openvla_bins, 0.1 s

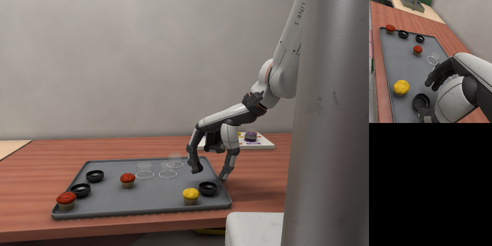R 67 124 669, -14 98 14, -81 -19 55, 55, tips 21 28 177, 34 105 178, 9 105 178, -14 57 94, -30 56 85. Base. Camera 1143, 0 -97 -22

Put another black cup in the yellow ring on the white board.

128 128 128 128 128 128 104 128 128 128 128 128 128 128 128 128 128 128 128 128 128 128 128 128 128
